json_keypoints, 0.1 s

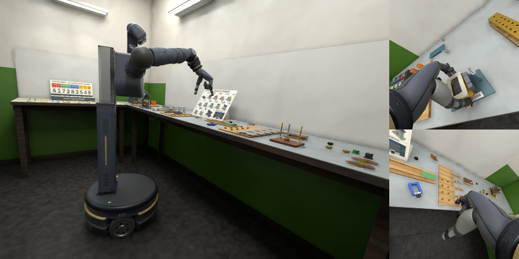R 454 -395 1038, 0 0 -100, 99 -14 0, 61, tips 15 -6 125, 15 97 126, 6 43 74, -10 41 66, -21 39 60. L 207 774 900, 2 0 -100, -89 -46 -1, 72, tips 15 -3 124, 24 -90 125, 7 -90 126, -10 -41 64, -22 -39 58. Base. Camera 53 -1392 1025, 33 92 -19, 94 -32 8
{"right": {"points": [453.5, -394.8, 1157.8, 414.0, -389.3, 1037.6, 494.0, -400.5, 1038.0], "thumb": [15.1, -5.8, 124.6], "index": [14.9, 96.8, 126.3], "middle": [5.7, 43.2, 74.5], "ring": [-9.7, 40.6, 66.3], "little": [-20.9, 38.6, 59.7]}, "left": {"points": [205.2, 774.3, 1020.2, 166.2, 752.6, 899.6, 248.2, 795.2, 900.8], "thumb": [14.9, -2.6, 124.2], "index": [24.0, -89.7, 125.3], "middle": [6.7, -90.4, 125.6], "ring": [-9.8, -40.6, 64.2], "little": [-21.6, -39.3, 58.1]}, "base": [0.0, 0.0, 0.000]}

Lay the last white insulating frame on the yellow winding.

{"right": {"points": [453.5, -394.9, 1157.8, 413.9, -389.3, 1037.6, 494.1, -400.5, 1037.9], "thumb": [15.2, -5.8, 124.6], "index": [14.8, 99.8, 125.4], "middle": [5.7, 43.2, 74.6], "ring": [-9.7, 40.6, 66.4], "little": [-20.7, 38.6, 59.7]}, "left": {"points": [204.5, 771.8, 1019.0, 168.3, 753.2, 897.4, 248.6, 794.9, 900.8], "thumb": [15.0, -3.9, 124.3], "index": [23.9, -88.9, 125.4], "middle": [6.2, -90.4, 125.5], "ring": [-10.0, -40.6, 63.5], "little": [-21.3, -39.3, 58.1]}, "base": [0.1, 0.0, 0.000]}
